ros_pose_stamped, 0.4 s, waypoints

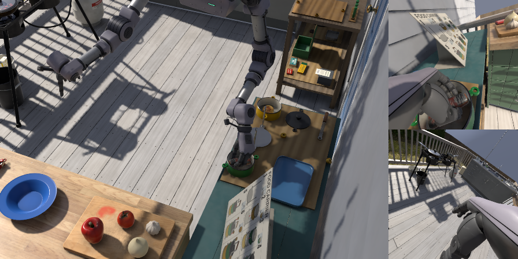R 576 -419 260, 13 -3 -99, -84 -53 -9, 96, tips 15 -12 123, 26 105 124, 5 106 125, -16 106 122, -40 102 103. L 391 382 56, 24 -20 -95, -63 -78 1, 25, tips 15 -27 124, 22 -68 125, 5 -66 125, -12 -41 60, -27 -39 54. Base. Camera 1545 869 1500, -60 -37 -71, -53 85 1
right_pose: {position: {x: 0.5764, y: -0.4194, z: 0.2602}, orientation: {x: -0.872, y: 0.485, z: -0.063, w: 0.017}}
right_gripper: {position: 0.0960}
right_thumb: {thumb_x: 0.0150, thumb_y: -0.0120, thumb_z: 0.1231}
right_index: {index_x: 0.0259, index_y: 0.1054, index_z: 0.1244}
right_middle: {middle_x: 0.0050, middle_y: 0.1063, middle_z: 0.1253}
right_ring: {ring_x: -0.0161, ring_y: 0.1062, ring_z: 0.1217}
right_little: {little_x: -0.0397, little_y: 0.1020, little_z: 0.1032}
left_pose: {position: {x: 0.3914, y: 0.3820, z: 0.0564}, orientation: {x: 0.931, y: -0.329, z: 0.147, w: 0.055}}
left_gripper: {position: 0.0255}
left_thumb: {thumb_x: 0.0152, thumb_y: -0.0266, thumb_z: 0.1240}
left_index: {index_x: 0.0223, index_y: -0.0678, index_z: 0.1249}
left_middle: {middle_x: 0.0050, middle_y: -0.0663, middle_z: 0.1254}
left_ring: {ring_x: -0.0115, ring_y: -0.0411, ring_z: 0.0600}
left_little: {little_x: -0.0274, little_y: -0.0386, little_z: 0.0540}
base: {forward: 0.0000, left: 0.0000, turn_left: 0.000}

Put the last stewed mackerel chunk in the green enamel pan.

right_pose: {position: {x: 0.5764, y: -0.4195, z: 0.2604}, orientation: {x: -0.872, y: 0.485, z: -0.063, w: 0.017}}
left_pose: {position: {x: 0.3914, y: 0.3818, z: 0.0360}, orientation: {x: 0.931, y: -0.329, z: 0.147, w: 0.055}}
left_gripper: {position: 0.0106}
left_thumb: {thumb_x: 0.0159, thumb_y: -0.0323, thumb_z: 0.1231}
left_index: {index_x: 0.0224, index_y: -0.0651, index_z: 0.1244}
left_middle: {middle_x: 0.0050, middle_y: -0.0637, middle_z: 0.1247}
left_ring: {ring_x: -0.0114, ring_y: -0.0411, ring_z: 0.0599}
left_little: {little_x: -0.0271, little_y: -0.0387, little_z: 0.0539}
base: {forward: 0.0000, left: 0.0001, turn_left: 0.000}
